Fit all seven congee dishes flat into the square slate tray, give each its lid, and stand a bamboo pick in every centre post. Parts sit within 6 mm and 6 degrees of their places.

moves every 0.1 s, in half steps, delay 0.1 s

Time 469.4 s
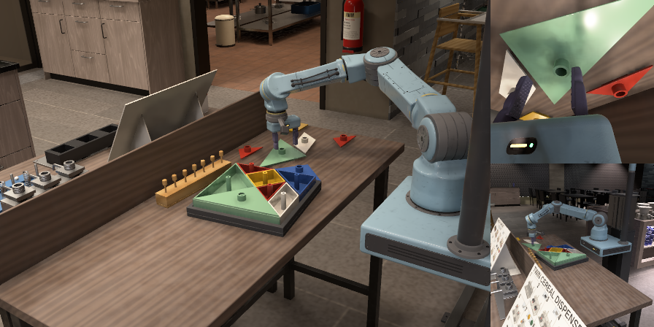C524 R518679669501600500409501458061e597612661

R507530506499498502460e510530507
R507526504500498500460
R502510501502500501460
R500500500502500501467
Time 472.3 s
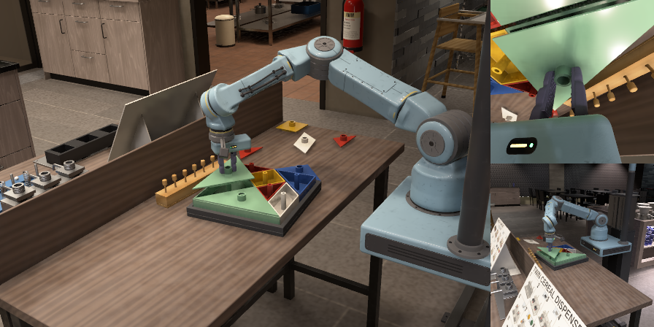C524 R477667601500600500405500470023e549597632

R499504498
R499508498
R500510500
R502510501
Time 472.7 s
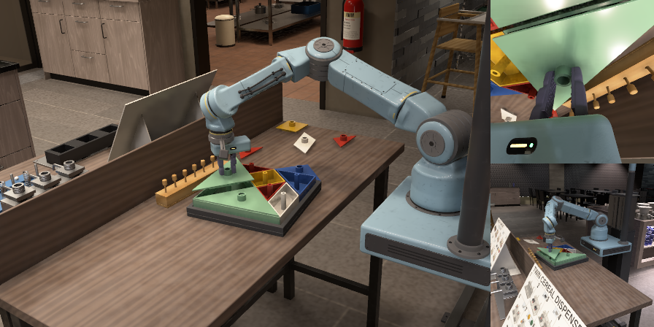C524 R477668600500600500405500470022e549598632

R500510500
R500510500
R500512500
R500510500
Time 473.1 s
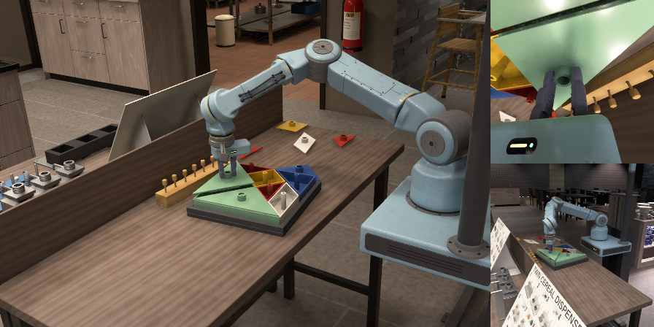C524 R477671600500600500405500470022e548599632

R500510500
R500508500
R500506500
hold
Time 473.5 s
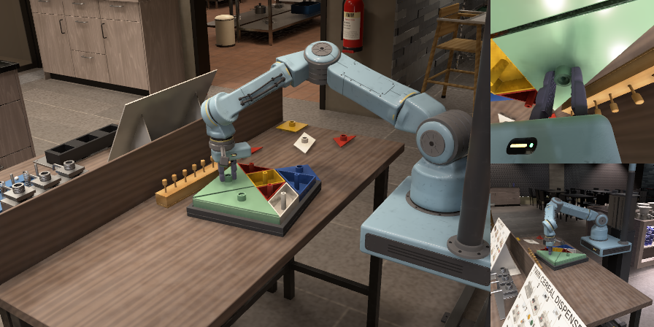C524 R477673600500600500405500470023e548600633

hold
R500498500500500500538
hold
hold
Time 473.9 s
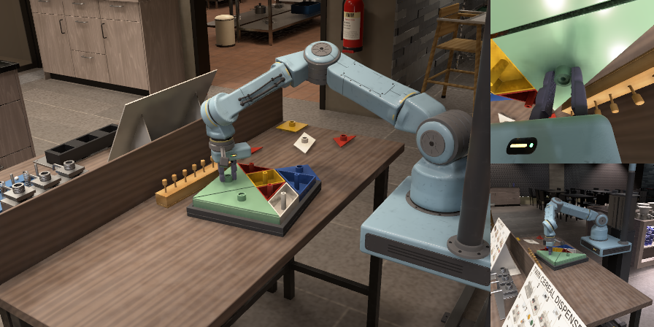C524 R477673600501600500405501470025e548600632

R498498499
R498496499
R498490499
R498472501
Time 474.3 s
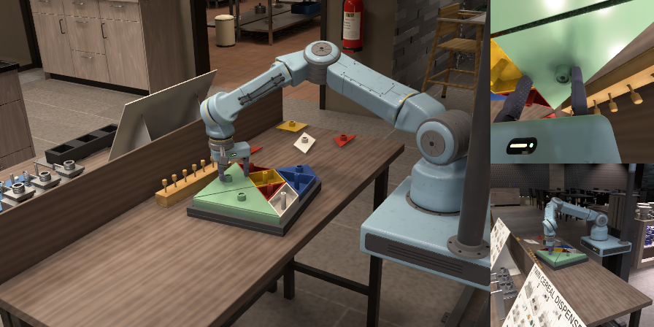C524 R476672600500600500405501470061e548600632

R500458508e510480501
R508472546506498502500e524488517
R515492587512496503500e536498533
R517506609513494504500e542508541
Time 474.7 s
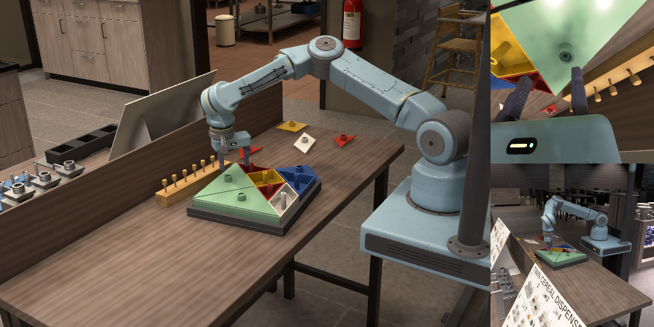C524 R477666607500600503405501469061e550597633

R517512615513494506500e544516544
R518518618515494506500
R518520618515494506500
R517520615515494506500e541524537
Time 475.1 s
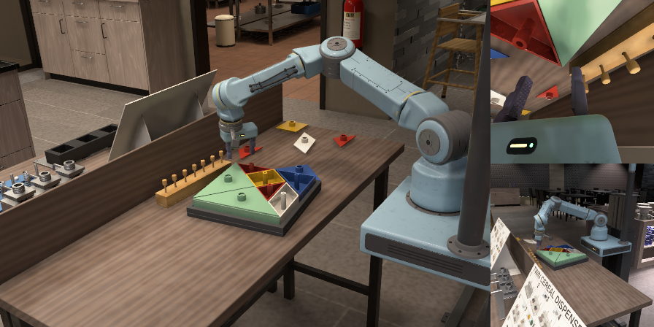C524 R482669632495599514407501464061e560600642

R517522617515494506500e541532537
R517522617513494506500e540536534
R516522613513494506500e537538531
R517522602513496506500e536534527
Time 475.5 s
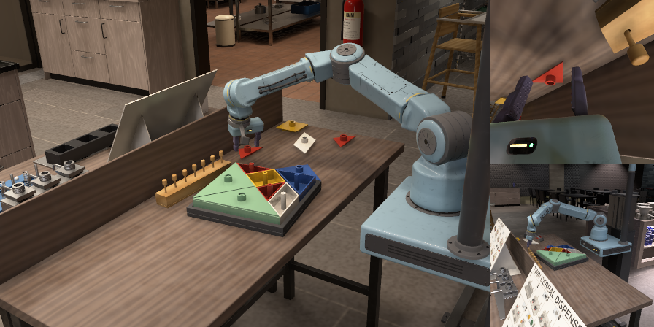C524 R486674658490597523409501460061e569606650

R514522589511496505500e529530521
R509518565509496505500e521524514
R505514541505498504500e512520510
R501506519
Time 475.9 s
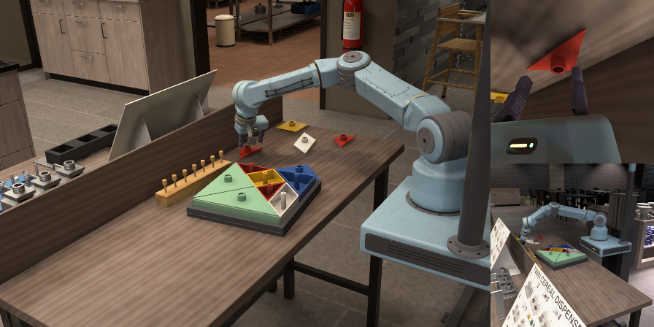C524 R489678675486594530410501456061e575613655

R500502506502500501500
hold
hold
R504516501500502500460
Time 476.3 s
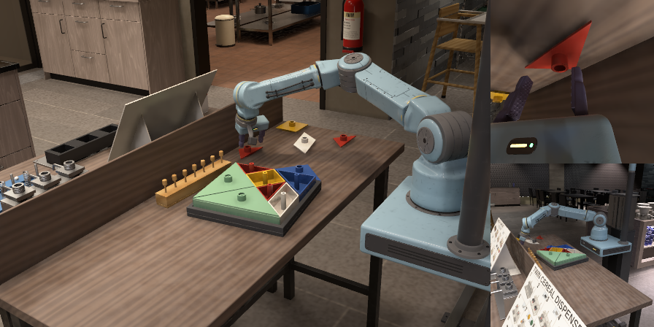C524 R490679677486594531410501456061e576615655

R508530502500502500460
R507524504499500502460
R504510501500500500460
R500502500500500500461
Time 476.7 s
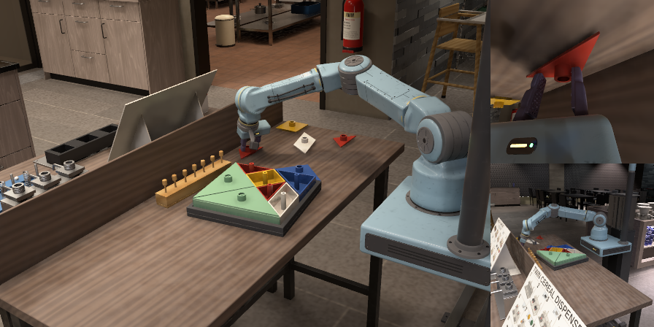C524 R491683678485594531410500457032e577617656

R498500499
R500498500
R501494498500498500500
R501482488500490500500
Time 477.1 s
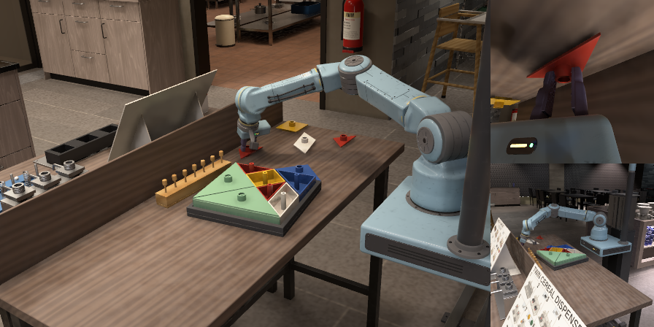C524 R491683678485594531410500457022e577617656

R503472476500478500500
R503468459500462500500e524492509
R505468445500450500500e534496512
R508470436500442500500e534496512
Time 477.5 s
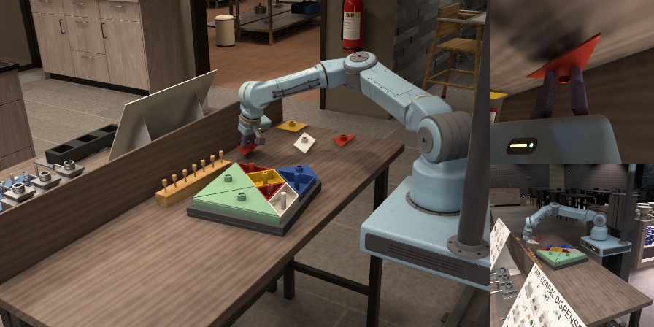C524 R491677671479594527421500438022e581614657

R509468432500438500500e532500511
R510472430500438500500e528506510
R510476430498438499500e523510509
R510476428498436499500e519512507
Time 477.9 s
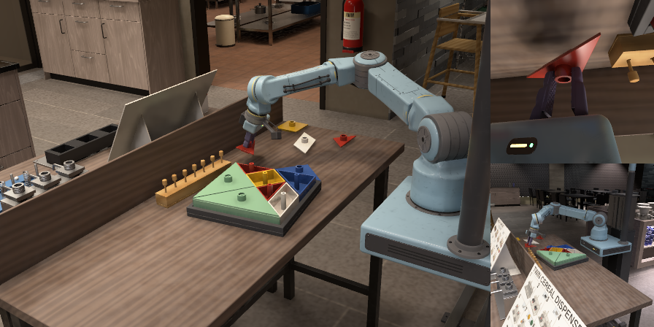C524 R493670655469594515458501409022e588614659

R510478430500436500500e511514505
R510480428500436500500e505516504
R510482430500438500500e499518502
R512484430500436500500e497524503
